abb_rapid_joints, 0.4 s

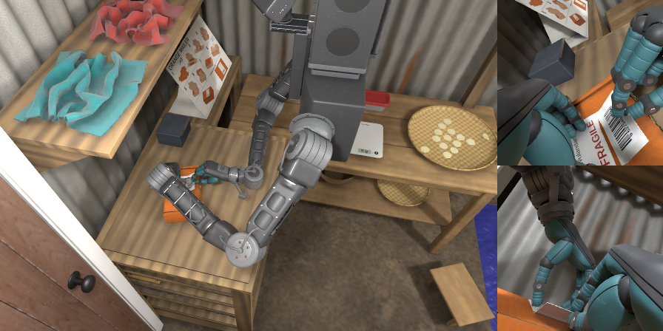R joints 33 -1 -94 87 -61 -87 103, 436 177 99, 83 17 -53, 55 -8 83, 0, tips 15 37 124, 18 55 125, 6 45 63, -10 43 55. L joints 29 48 -35 103 79 -70 -42, 500 201 91, 1 0 -100, -29 96 -1, 42, tips 15 -18 124, 21 -75 125, 4 -75 125, -13 -76 121. Torso joints 745. Base. Camera 73 895 1216, 13 -59 -80, -98 -19 -2
T_ROB_R: MoveAbsJ [33.1,-1.1,-94.1,86.5,-61.2,-87.5,103.4], vmax, fine, tool0;
T_ROB_R: g_MoveTo 0.0;
T_ROB_R: Set_thumb [15.3,37.4,123.9];
T_ROB_R: Set_index [17.5,54.6,125.3];
T_ROB_R: Set_middle [6.5,44.7,62.6];
T_ROB_R: Set_ring [-10.1,43.3,55.4];
T_ROB_L: MoveAbsJ [29.4,47.8,-35.4,102.6,79.3,-70.0,-42.5], vmax, fine, tool0;
T_ROB_L: g_MoveTo 41.6;
T_ROB_L: Set_thumb [15.5,-18.2,124.3];
T_ROB_L: Set_index [21.0,-75.0,125.3];
T_ROB_L: Set_middle [4.1,-74.6,125.1];
T_ROB_L: Set_ring [-12.5,-75.9,121.5];
Set_torso [744.8];
Set_base [0.0,0.0,0.0];

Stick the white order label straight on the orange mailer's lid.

T_ROB_R: MoveAbsJ [33.3,-0.9,-93.7,88.0,-61.0,-87.6,102.2], vmax, fine, tool0;
T_ROB_R: g_MoveTo 19.1;
T_ROB_R: Set_thumb [14.8,20.4,124.1];
T_ROB_R: Set_index [15.5,65.6,125.3];
T_ROB_R: Set_middle [6.5,44.0,72.5];
T_ROB_R: Set_ring [-10.0,40.2,65.0];
T_ROB_L: MoveAbsJ [29.0,47.8,-35.5,102.4,79.4,-69.7,-42.8], vmax, fine, tool0;
T_ROB_L: g_MoveTo 42.3;
T_ROB_L: Set_thumb [14.8,-18.9,124.4];
T_ROB_L: Set_index [21.0,-75.2,125.3];
T_ROB_L: Set_middle [4.1,-76.5,126.1];
T_ROB_L: Set_ring [-12.6,-76.0,121.4];
Set_base [0.1,-0.1,0.0];
